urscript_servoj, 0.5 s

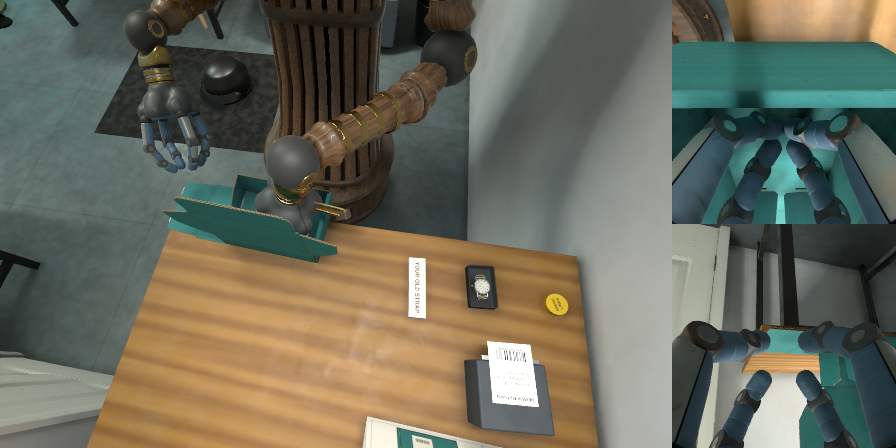R joints 10 -29 3 130 26 -61 -77, 501 -231 851, 68 24 -69, 27 80 54, 45, tips 0 -32 179, 33 0 179, 0 32 179, -32 0 179. L joints 37 28 -70 96 37 -97 -98, 613 47 823, -1 -20 -98, 74 65 -14, 12, tips 0 15 178, 16 -1 178, 0 -17 179, -17 0 179. Torso joints 442. Base. Camera 881 234 1531, -38 -10 -92, -17 98 -4
servoj([0.1717, -0.5035, 0.0442, 2.2683, 0.4589, -1.0731, -1.3434]) # right
rq_move(196) # right
set_thumb([0.000, -0.032, 0.179]) # right
set_index([0.033, 0.000, 0.179]) # right
set_middle([0.000, 0.032, 0.179]) # right
set_ring([-0.032, 0.000, 0.179]) # right
servoj([0.6421, 0.4867, -1.2210, 1.6787, 0.6378, -1.7014, -1.7117]) # left
rq_move(239) # left
set_thumb([0.000, 0.015, 0.178]) # left
set_index([0.016, -0.001, 0.178]) # left
set_middle([0.000, -0.017, 0.179]) # left
set_ring([-0.017, 0.000, 0.179]) # left
set_torso([0.442])
set_base([0.000, 0.000, 0.0000])

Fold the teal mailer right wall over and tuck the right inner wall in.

servoj([0.1854, -0.4871, -0.0555, 2.1411, 0.2248, -0.8582, -1.1221]) # right
set_index([0.033, 0.000, 0.178]) # right
set_ring([-0.032, 0.000, 0.178]) # right
servoj([0.6397, 0.4790, -1.2269, 1.6403, 0.6319, -1.6679, -1.7288]) # left
rq_move(233) # left
set_thumb([0.000, 0.020, 0.181]) # left
set_index([0.019, 0.001, 0.180]) # left
set_torso([0.441])
set_base([0.000, 0.000, -0.0002])
